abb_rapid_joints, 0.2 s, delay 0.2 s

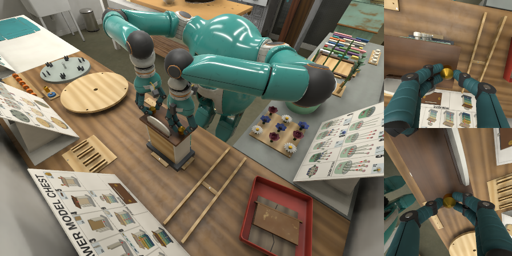R joints 111 39 -72 92 -77 95 -86, 449 -10 210, 1 0 -100, 95 -30 1, 16, tips 0 -17 145, 12 16 146, -12 17 146. L joints 110 61 -78 103 -73 91 162, 451 141 210, 1 0 -100, -10 99 0, 17, tips 0 17 145, 12 -17 147, -12 -16 146. Torso joints 468. Base. Camera 728 418 668, -50 -42 -76, -66 75 1
T_ROB_R: MoveAbsJ [110.9,39.5,-72.0,91.5,-76.7,94.6,-85.8], vmax, fine, tool0;
T_ROB_R: g_MoveTo 16.4;
T_ROB_R: Set_thumb [0.0,-17.1,145.1];
T_ROB_R: Set_index [11.5,16.2,146.4];
T_ROB_R: Set_middle [-11.5,16.7,146.5];
T_ROB_L: MoveAbsJ [110.3,61.1,-77.9,103.4,-72.8,90.7,162.1], vmax, fine, tool0;
T_ROB_L: g_MoveTo 16.8;
T_ROB_L: Set_thumb [0.0,17.3,145.3];
T_ROB_L: Set_index [11.5,-16.9,147.0];
T_ROB_L: Set_middle [-11.5,-16.3,146.4];
Set_torso [467.5];
Set_base [0.0,0.0,0.0];

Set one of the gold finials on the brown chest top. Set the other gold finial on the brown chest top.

T_ROB_R: MoveAbsJ [110.6,39.4,-72.2,91.6,-77.0,94.3,-85.8], vmax, fine, tool0;
T_ROB_R: g_MoveTo 1.9;
T_ROB_R: Set_thumb [0.0,-9.9,142.3];
T_ROB_R: Set_index [11.5,9.9,144.4];
T_ROB_R: Set_middle [-11.5,11.4,144.6];
T_ROB_L: MoveAbsJ [110.1,61.2,-78.0,103.6,-73.0,90.4,162.2], vmax, fine, tool0;
T_ROB_L: g_MoveTo 1.4;
T_ROB_L: Set_thumb [0.0,10.6,143.1];
T_ROB_L: Set_index [11.5,-10.4,144.9];
T_ROB_L: Set_middle [-11.5,-11.3,144.4];
